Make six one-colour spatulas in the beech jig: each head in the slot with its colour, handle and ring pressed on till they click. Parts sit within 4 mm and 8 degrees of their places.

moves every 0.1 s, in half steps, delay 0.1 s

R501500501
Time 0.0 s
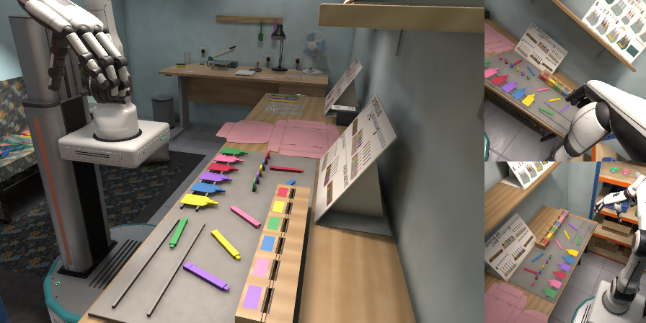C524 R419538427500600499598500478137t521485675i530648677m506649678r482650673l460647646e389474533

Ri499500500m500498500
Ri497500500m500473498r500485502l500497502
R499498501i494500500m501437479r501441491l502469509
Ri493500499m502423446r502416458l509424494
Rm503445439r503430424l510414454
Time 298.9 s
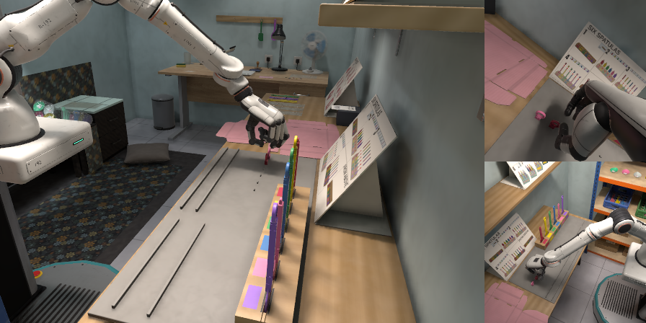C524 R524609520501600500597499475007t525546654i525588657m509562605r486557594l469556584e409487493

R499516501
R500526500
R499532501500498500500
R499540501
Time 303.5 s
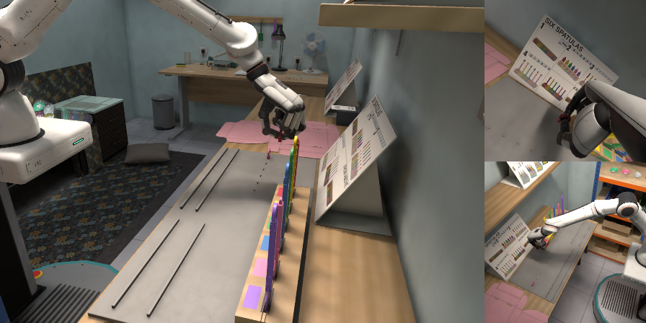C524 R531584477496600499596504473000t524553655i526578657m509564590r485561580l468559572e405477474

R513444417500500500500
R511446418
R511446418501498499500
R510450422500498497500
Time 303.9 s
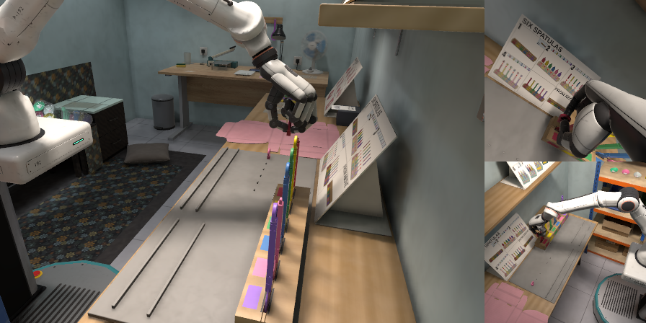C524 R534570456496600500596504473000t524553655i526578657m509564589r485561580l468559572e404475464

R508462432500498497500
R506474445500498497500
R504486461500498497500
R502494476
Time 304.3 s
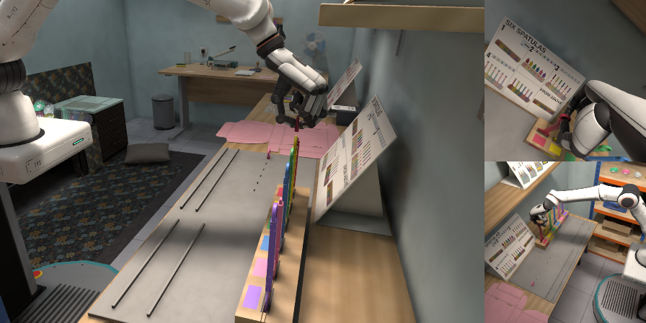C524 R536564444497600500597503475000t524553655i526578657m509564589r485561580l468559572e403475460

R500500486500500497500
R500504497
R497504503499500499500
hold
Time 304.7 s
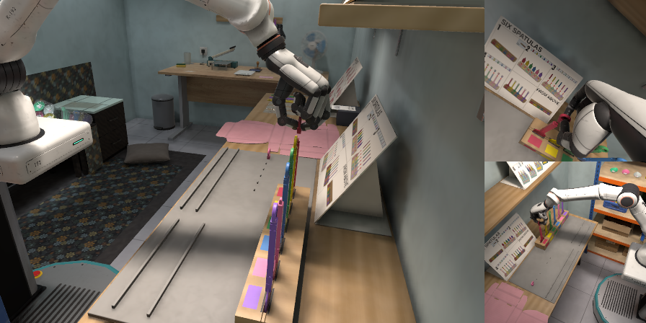C524 R537565441499600501597501475000t524553655i526578657m509564589r485561580l468559572e403475458

hold
hold
R498504504501502501500
R500508503
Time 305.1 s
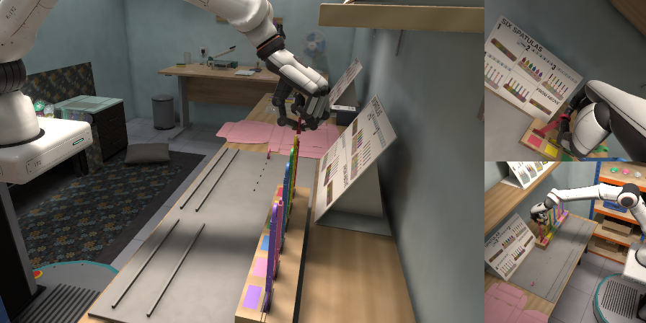C524 R537565441499600500597501475000t524553655i526578657m509564589r485561580l468559572e403475458

R500510503501502501500
R497510503503502500500
hold
R499502501
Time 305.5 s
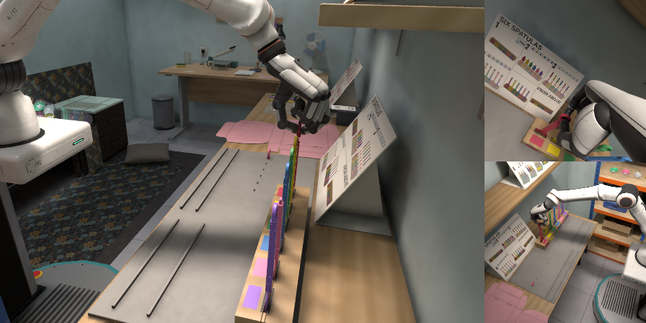C524 R537567441498600502596503474000t524553655i526578657m509564589r485561580l468559572e404476458

hold
R497500503
hold
hold
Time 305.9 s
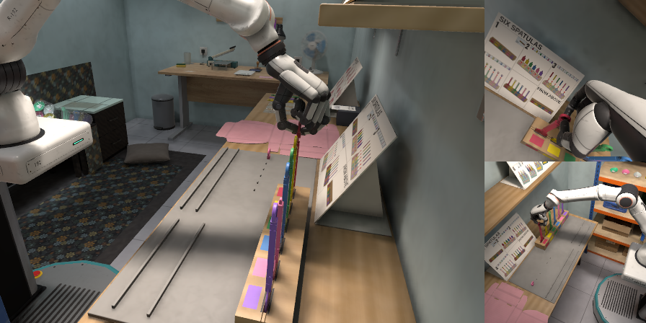C524 R537567441498600502596503474000t524553655i526578657m509564589r485561580l468559572e404476458

hold
R497502503
R497504503501500501500
R497508503
R497510503
R497508503
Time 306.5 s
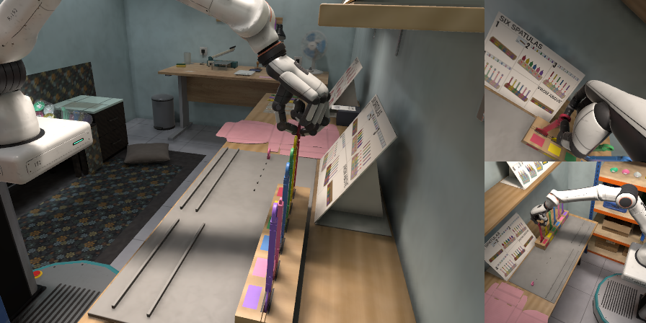C524 R537568441497600503596503474000t524553655i526578657m509564589r485561580l468559572e405476458

hold
hold
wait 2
R498502504
R498508504
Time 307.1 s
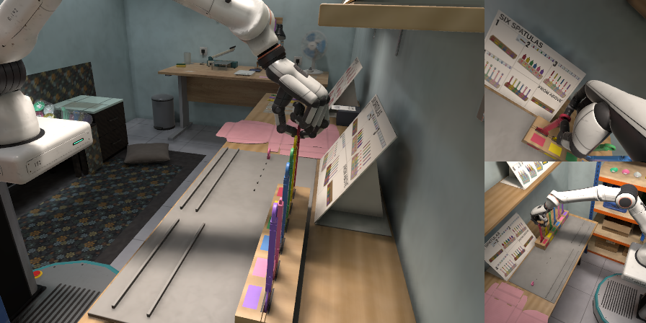C524 R537570441497600503596503474000t524553655i526578657m509564589r485561580l468559572e405477458

R497510503
R497508503
R497506503
hold
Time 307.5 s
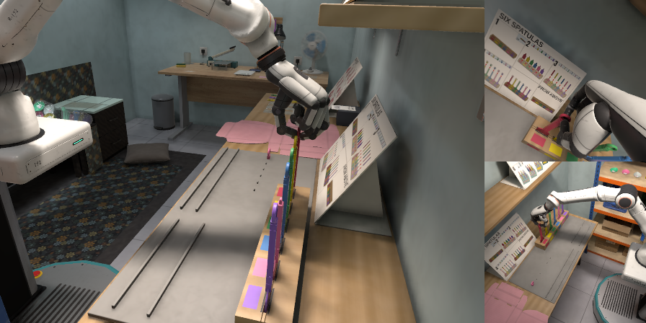C524 R537571441498600503596503474000t524553654i526578657m509564589r485561580l468559572e405477458

hold
R497498503
R497492503
R497492503
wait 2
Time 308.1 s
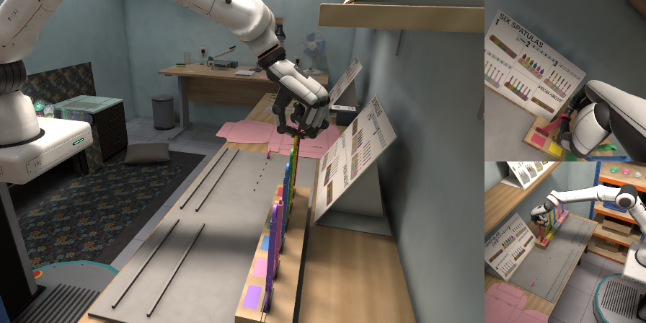C524 R537570441497600503596503474000t524553655i526578657m509564589r485561580l468559572e405477458

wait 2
R496500501
R497502500
R497504500
hold
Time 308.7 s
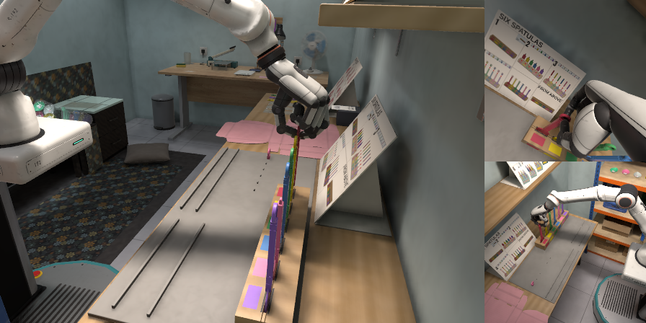C524 R537570441497600503596503474000t524553655i526578657m509564589r485561580l468559572e405477458

R497502503
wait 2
Rt501507497i501492496
Rt500502499i500497499
Rt500499500i500501500
Rt500498500i500502500
Rt500498500i500503500
Rt500497500i500503500
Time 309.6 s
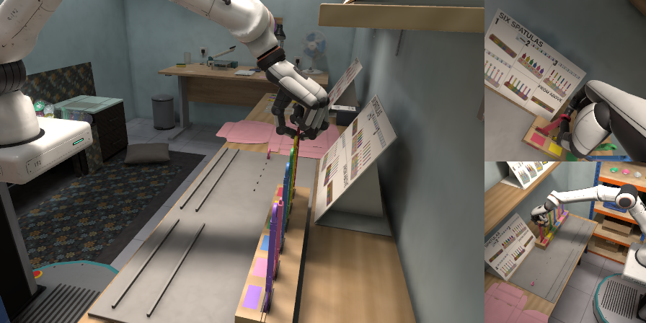C524 R536571441497600503596503474000t524552655i526579657m509564589r485561580l468559572e405477458

Rt500494500i499506500m500499503r500499502l500499502
Rt500495500i499506500m500499508r501496505l501498505
Rt500497500m500498510r500497509
Rm500499510r500500506l502498507
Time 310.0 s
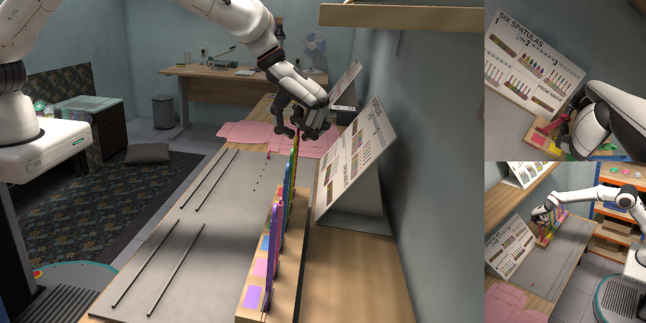C524 R536571441497600503596503474007t524547655i525586657m509562595r486558583l469557576e405477458

Rm500500503r500500504l501500505
Ri500500499m500500503r500500503l500500504
Rm500500503r500500503l500500503
Rr500500503
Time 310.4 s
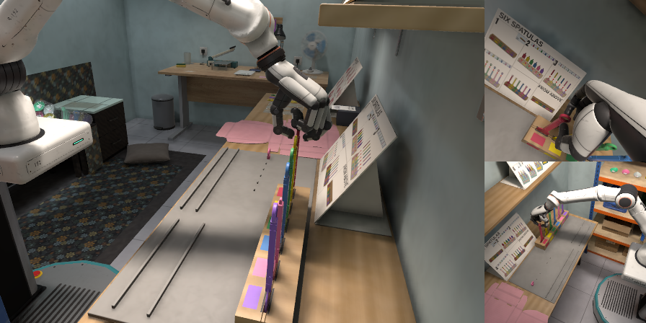C524 R536571441497600503596503474007t524546655i525587657m509561602r486558590l469556582e405477458

Rm500501503r500500503l501500502
Rl501499502
Rr500499502
hold
R497496503
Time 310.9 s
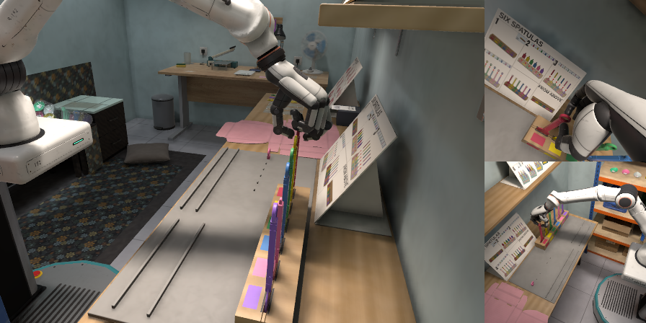C524 R536571441497600503596503474007t524546655i525587656m509562605r486557594l470555585e405477458

R497492503499498499500
R499486501
R499480501
R498472507
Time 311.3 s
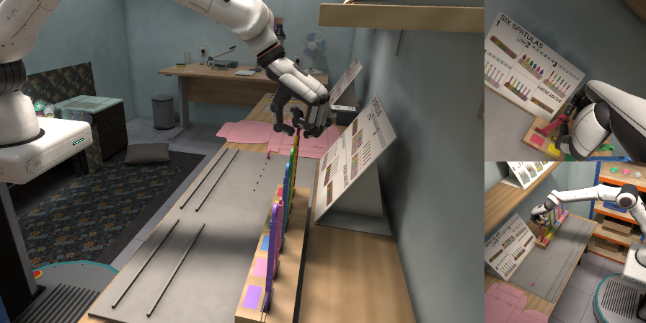C524 R536568441498600503597503475007t524546655i525587656m509562605r486557594l470555585e404476458

R497466514
R496468528
R496476545
R494490563499502501500
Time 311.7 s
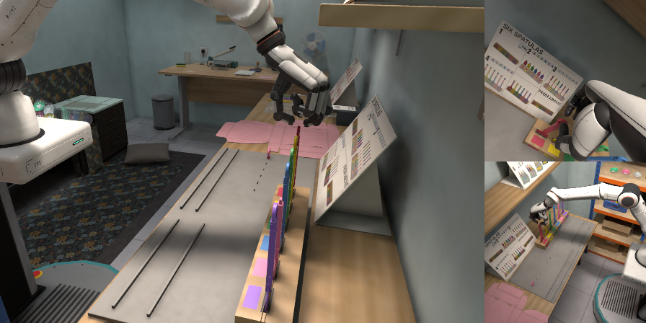C524 R536561446498600503597502475007t524546655i525587656m509562605r486557594l470555585e402474460

R490504578
R490514592499502501500
R488524599
R488532599499500501500
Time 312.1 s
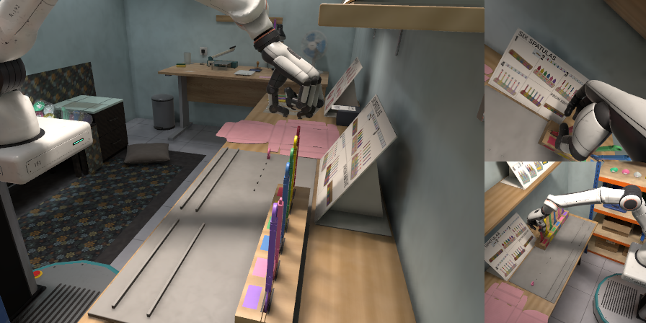C524 R535563463497600502596503473007t524546655i525587656m509562605r486557594l470555585e402473465

R488536596499500501500
R488540596499500501500
R487544594497500500500
R488546593
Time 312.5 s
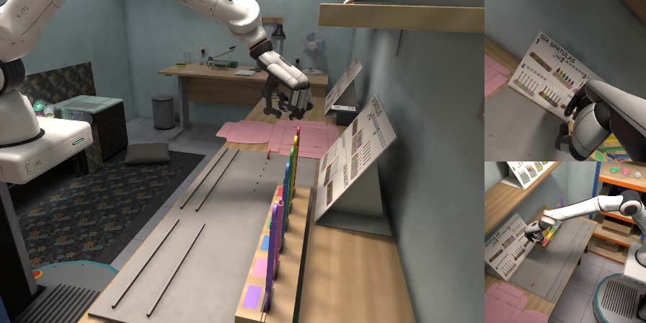C524 R532573486497600500596503473007t524546655i525587656m509562605r486557594l470555585e403475476

R488546593499498499500
R488550593
R487554592500498497500
R489554587
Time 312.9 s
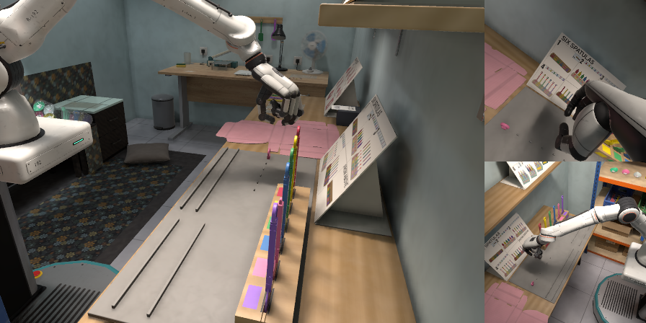C524 R530583504497600500596503473007t524546655i525587656m509562605r486557594l470555585e405478483

R489558585500498497500
R490562580500498497500
R489562573502498496500
R491556563502498496500
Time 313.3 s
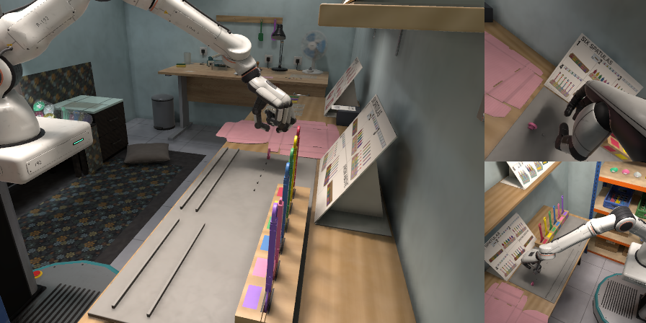C524 R529596522499600500597501475007t524546655i525587656m509562605r486557594l470555585e408485491

R494550549
R495540532500498497500
R495532521
R498520510
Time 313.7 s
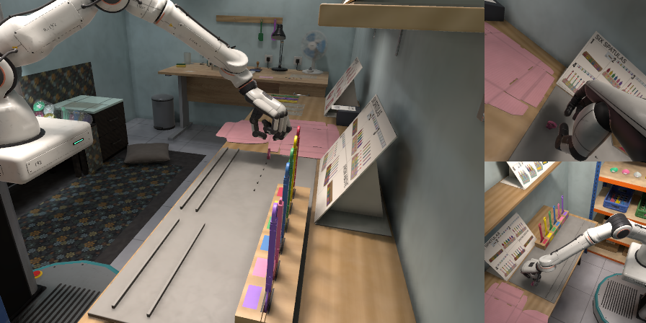C524 R528606531500600500597500476007t524546655i525587656m509562605r486557594l470555585e410491497

R498512504
R499504501
hold
hold
R497500503
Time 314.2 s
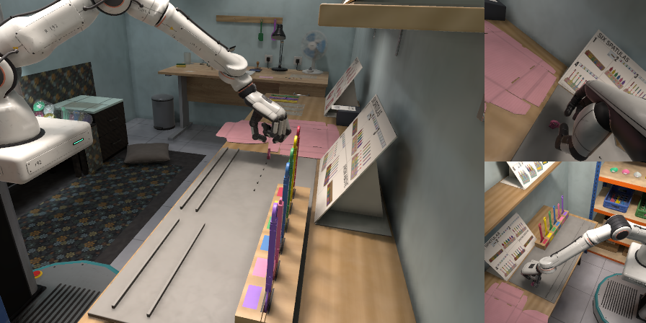C524 R528609532501600500597499476007t524546655i525587656m509562605r486557594l470555585e411493498

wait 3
R499506501
R499514501
R497526503503500500500
R497534503
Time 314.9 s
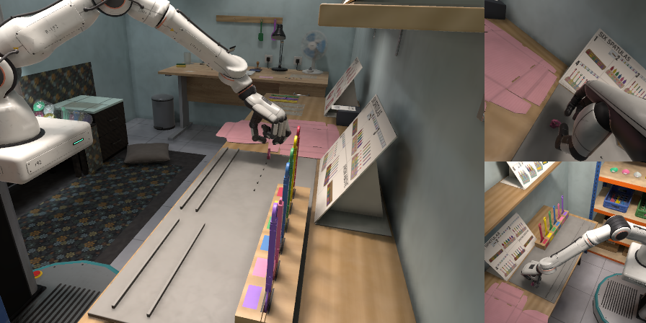C524 R528611532501600500597499476007t524546655i525587656m509562605r486557594l470555585e411494498

R499540501
R499540501
R499538501
R499530501
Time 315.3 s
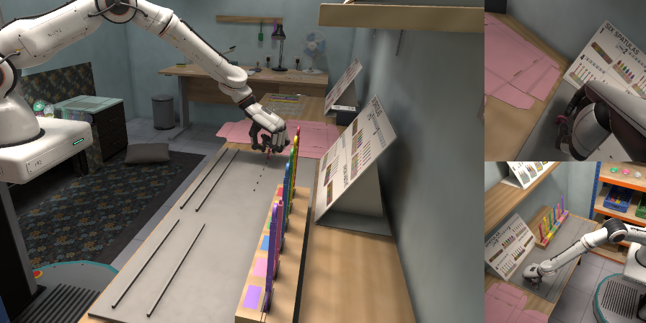C524 R528619532500600501597500476007t524546655i525587656m509562605r486557594l470555585e414498499

R496520501
R497510503
hold
hold
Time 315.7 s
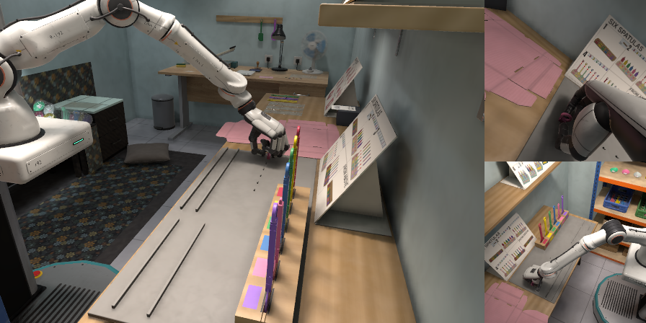C524 R528623532501600501597500476007t524546655i525587656m509562605r486557594l470555585e415500500

hold
Rt500505500i500495500
hold
Ri501495500
Rt500503500i501495500
Ri501495500
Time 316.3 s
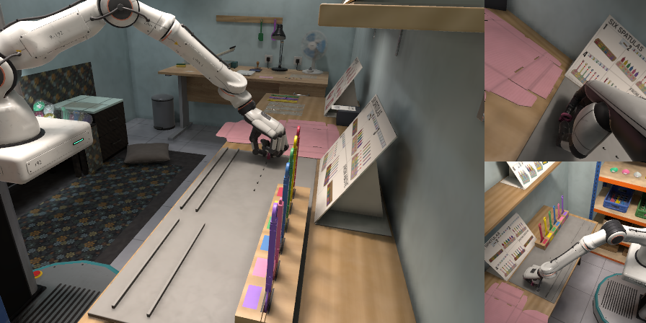C524 R528623532501600501597500476000t524551655i526582657m509562605r486557594l470555585e415500500

Rt500503500i500495500
Rt500504500i499501500
R497502500t500499500i500499500
Rt501502498i501496498m499500499r500500499l500501499
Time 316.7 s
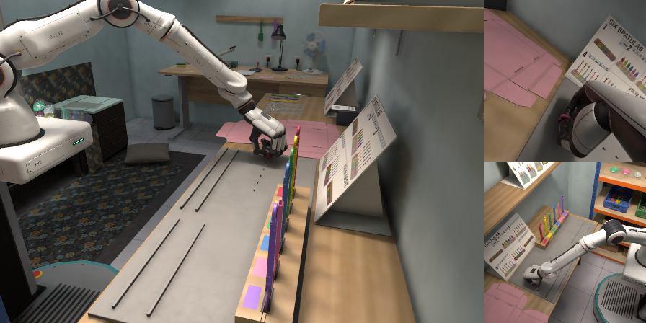C524 R528623532501600501597500476000t524553655i526580657m509562605r486557594l470555585e415500500

Ri501494497m500500496r500501496l501501497
Rt500503499m500499495r500500496l501500496
Rt500503499m500500495r500500496l501500496
Rr500501497l500501497
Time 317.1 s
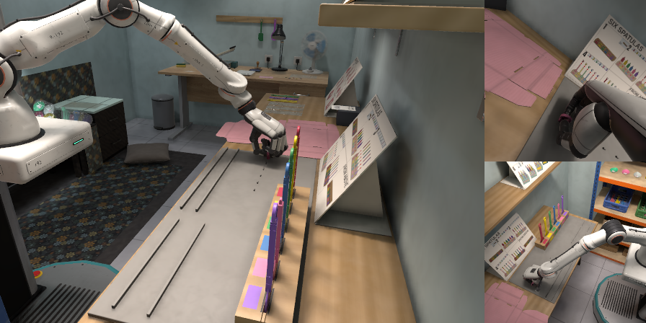C524 R528623532501600501597500476000t525553654i526579657m509562602r486557591l470556582e415500499

Rm500500497r500501497
Ri501495498m500500498l500501498
R497500503t500504499m500500498r500501498
R497498503t500505498i501494497m500501498r499501497l500500498
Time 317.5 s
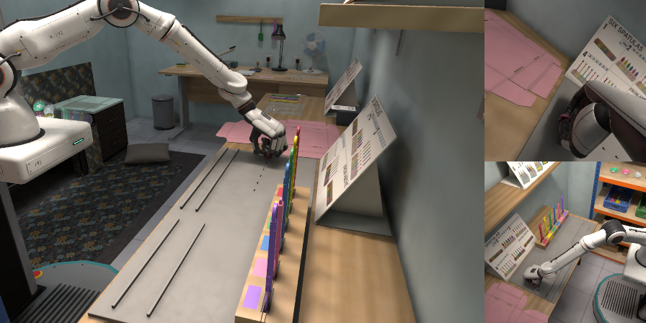C524 R528623532501600501597500476000t525553654i526579657m509562598r486558587l470557579e415500499

R497492503i501493497m500501497l500501498
R497484503t500506497i501492496m500500497r500501497l500501498
R496472501m500500497l501501498
R494462497497500500500t501508497i502491496m500500497r500501497l501500498
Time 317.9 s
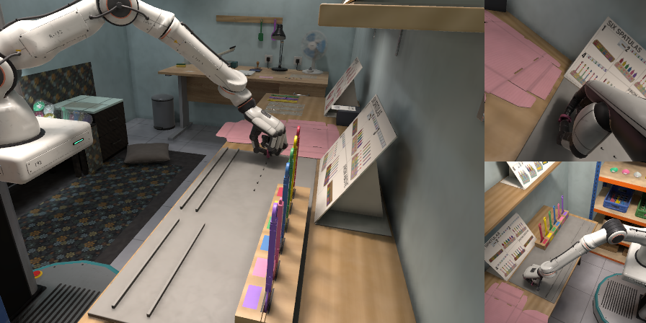C524 R527619532501600501597500476000t524553654i526579657m509563594r486559583l469558576e414498499

R492452488t501508496i502491495m500501497l500501498
R485442478497500503500t501509496i502490495r499501497l500501498
R476438465496500507500
R468436454495500510500m500500498r500501498l500500498
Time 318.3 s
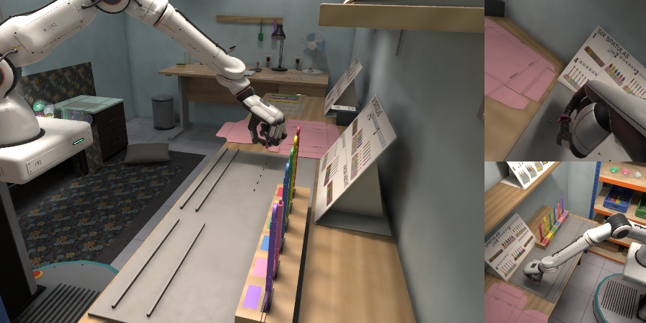C524 R525609528500600500597500476000t524553655i526578657m509564591r486560581l469559574e411492497

R462436442495498510500
R458438435495498510500
R456438432497500511500
R453438432498500510500
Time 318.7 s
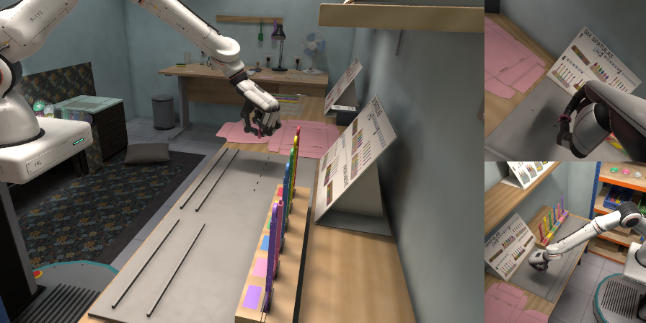C524 R517595514494600497597505477000t524553655i526578657m509564589r486561579l468559572e403479490

R454438431497500508500
R456438429497500508500
R460440428497500508500
R463444422500502508500
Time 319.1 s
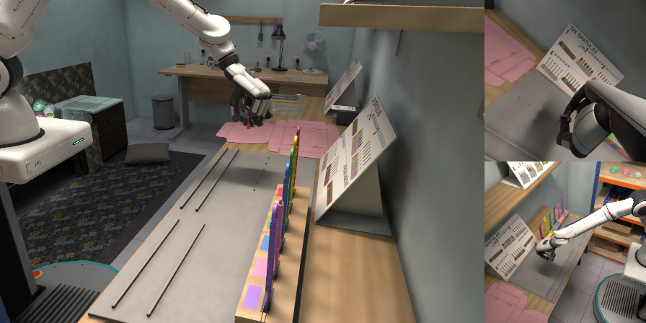C524 R507581498490599495597509477000t524553655i526578657m509564589r486561579l468559572e392467481

R469452420500504508500
R476454413500504508500
R482460410501504507500
R489464403500504506500
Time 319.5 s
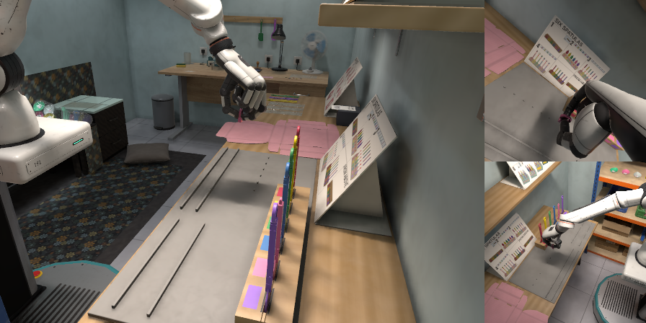C524 R500570477485599497596514474000t524553655i526578657m509564589r486561579l468559572e382460471

R493468402500504506500
R495468404501504504500
R493468402503506503500
R492470401503504503500
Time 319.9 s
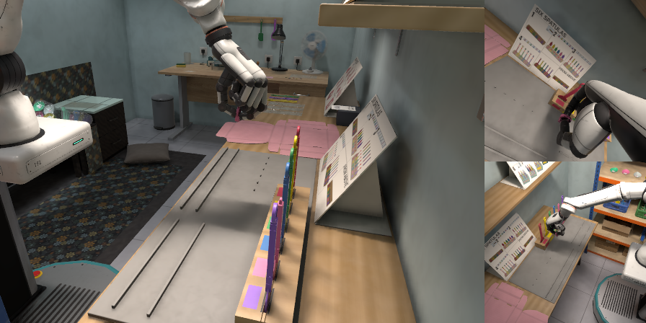C524 R499563458482598499595517472000t524553655i526578657m509564589r486561579l468559572e380458466

R495470401501504501500
R496470402501504501500
R499476402503502500500
R505482403501502499500
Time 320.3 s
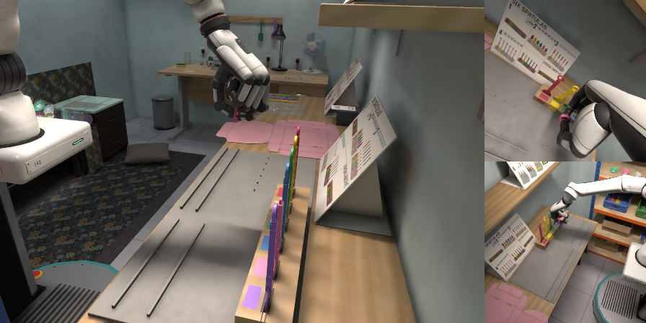C524 R498557435481598502593519470000t524553655i526578657m509564589r486561579l468559572e379458460

R512488404501502499500
R520494404503500497500
R524504406
R530510406500498494500
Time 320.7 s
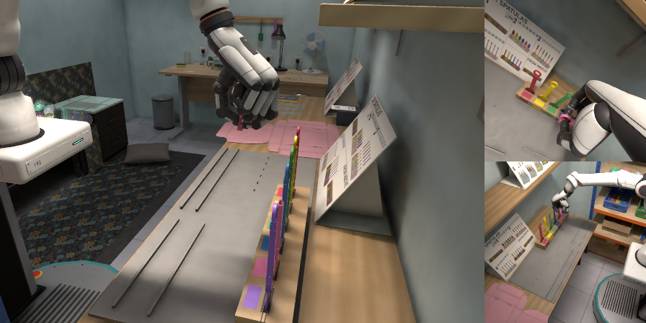C524 R502555413482598505594519470000t524553655i526578657m509564589r486561579l468559572e384462452

R534512405499498493500
R534512405499496493500
R534512408500496492500
R534514411499496490500
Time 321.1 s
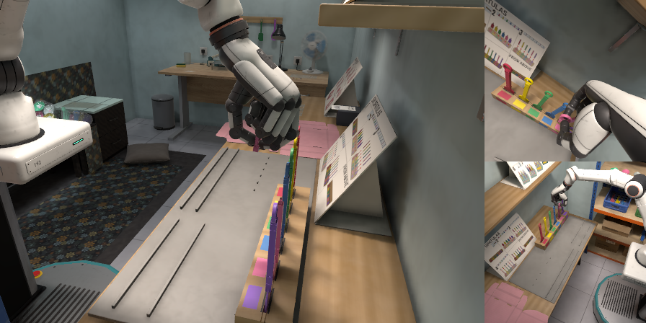C524 R511558389485599505595515473000t524553655i526578657m509564589r486561579l468559572e395474438

R532516418498496489500
R526518432496496487500
R519518447496496490500
R513516464496498493500
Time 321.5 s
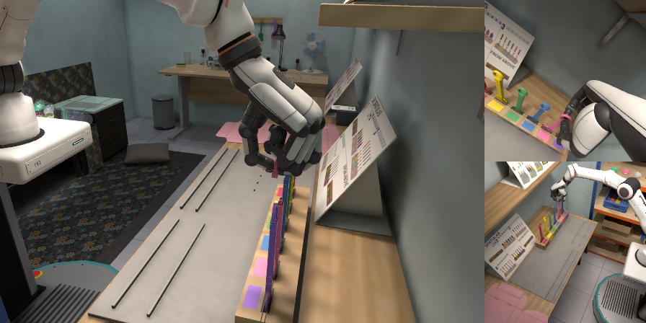C524 R517562374491600504597510476000t524553655i526578657m509564589r486561579l468559572e400482431

R509514480497498494500
R503510494
R500506500
hold
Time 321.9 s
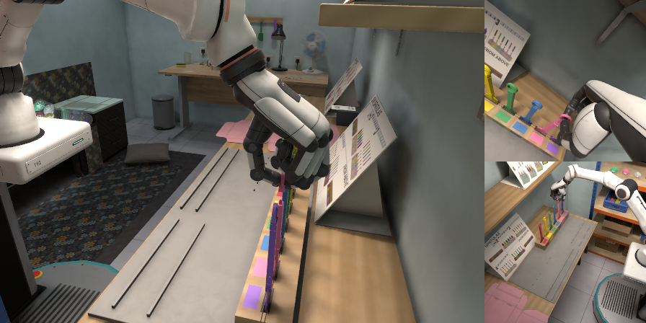C524 R519565369493600502597507478000t524553655i526578657m509564589r486561579l468559572e402487427

R497500503499502499500
hold
R497498506499500499500
R498498504
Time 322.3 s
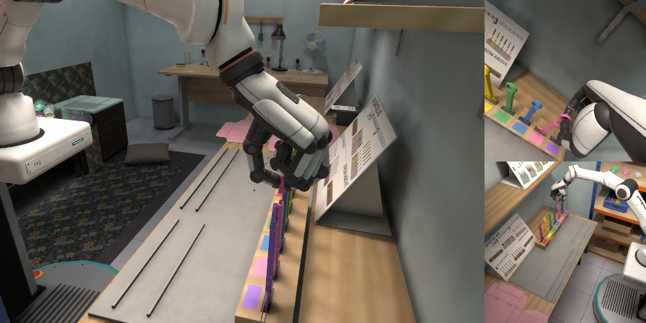C524 R518565369494600502597506477000t524553655i526578657m509564589r486561579l468559572e402486427

hold
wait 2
R496498504
hold
hold
